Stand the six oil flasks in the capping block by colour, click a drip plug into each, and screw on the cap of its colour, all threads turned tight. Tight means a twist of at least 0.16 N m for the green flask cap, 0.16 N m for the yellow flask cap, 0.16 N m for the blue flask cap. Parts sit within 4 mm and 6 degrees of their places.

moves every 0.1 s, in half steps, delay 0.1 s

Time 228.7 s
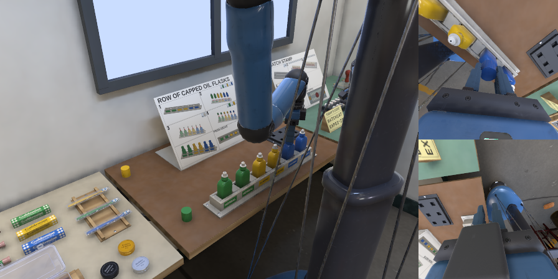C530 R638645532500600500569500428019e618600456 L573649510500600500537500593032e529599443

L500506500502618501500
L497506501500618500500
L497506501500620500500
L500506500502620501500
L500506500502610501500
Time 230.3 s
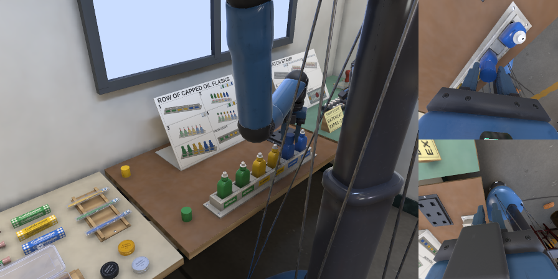C530 R638645532500600500569500428019e618600456 L573650510500600500594500465040e530599443

L498494499501426498500
L500496500500394500500
L502498501500384500500
L500500500500382500500
L500500500500382500500
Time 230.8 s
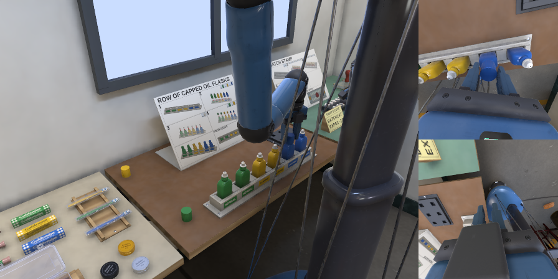C530 R638645532500600500569500428019e618600456 L573649510500600501589500545040e529599443

L500500500500382500500
L500498500500384500500
L500498500500384500500
L500500500500382500500
L500500500501382498500
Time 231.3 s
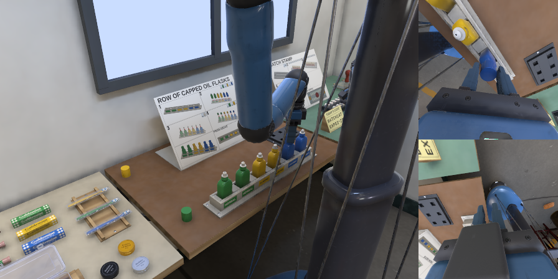C530 R638645532500600500569500428019e618600456 L573649510500600501499499600040e530599443

L500500500501382498500
L498500499498382499500
L500500500498384499500
L500500500500384500500
L501500498500382500500
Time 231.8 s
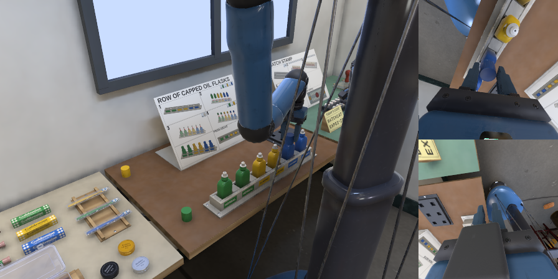C530 R638645532500600500569500428019e618600456 L573649510500600500409500542040e530599443

L501500498501382498500
L500500500501382498500
L498500499500384500500
L500498500500384500500
L500498500501382498500
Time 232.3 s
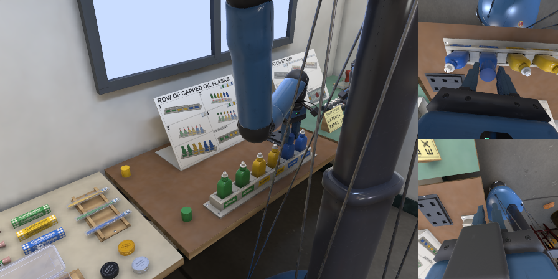C530 R638645532500600500569500428019e618600456 L573649510499600500430500429040e530599443

L500500500501382498500
L500500500500384500500
L500500500500384500500
L500500500501382498500
L500500500501382498500
